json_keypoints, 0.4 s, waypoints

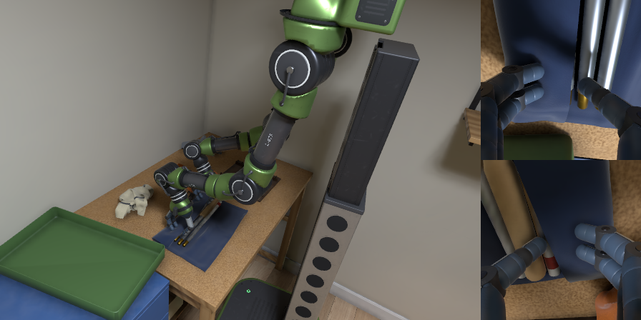R 416 -48 39, 1 -1 -100, 99 -13 1, 28, tips 0 -23 145, 12 22 146, -12 22 146. L 414 160 39, 5 -1 -100, -99 14 -5, 34, tips 0 26 146, 12 -25 146, -12 -24 147. Base. Camera -36 956 939, 25 -81 -52, -92 -37 13
{"right": {"points": [415.3, -47.7, 159.4, 392.2, -45.1, 39.2, 439.7, -51.5, 39.5], "thumb": [0.0, -22.9, 145.4], "index": [11.5, 22.0, 146.4], "middle": [-11.5, 22.2, 146.3]}, "left": {"points": [408.2, 161.1, 159.0, 387.8, 163.8, 37.8, 440.9, 156.6, 40.6], "thumb": [0.0, 26.3, 146.0], "index": [11.5, -24.7, 146.4], "middle": [-11.5, -24.3, 146.7]}, "base": [0.0, 0.0, 0.000]}

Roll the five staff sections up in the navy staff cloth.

{"right": {"points": [414.2, -47.7, 156.3, 398.7, -45.8, 35.8, 436.5, -50.9, 36.9], "thumb": [0.0, -17.9, 145.4], "index": [11.5, 18.0, 146.4], "middle": [-11.5, 17.9, 146.5]}, "left": {"points": [410.6, 160.8, 155.9, 394.5, 163.1, 35.1, 436.9, 157.3, 36.9], "thumb": [0.0, 20.3, 145.0], "index": [11.5, -20.7, 146.3], "middle": [-11.5, -19.3, 146.7]}, "base": [-0.1, 0.0, 0.000]}
